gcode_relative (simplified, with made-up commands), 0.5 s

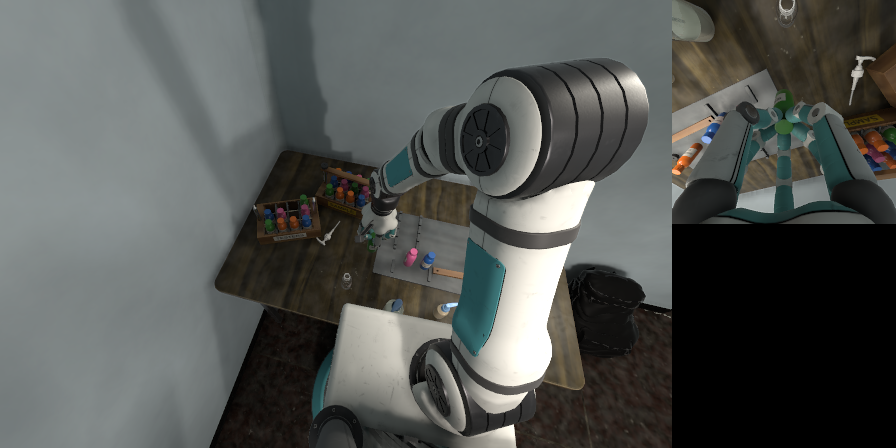R 434 164 180, 0 0 -100, 99 16 0, 18, tips 0 -17 146, 16 -6 146, 10 14 146, -10 14 146, -16 -5 146. Base. Camera 9 202 923, 51 10 -86, 20 -98 0

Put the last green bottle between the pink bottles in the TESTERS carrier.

G91 G1 X31.6 Y106.0 Z18.0 A-0.2 B-0.1 C-10.4 S2.8
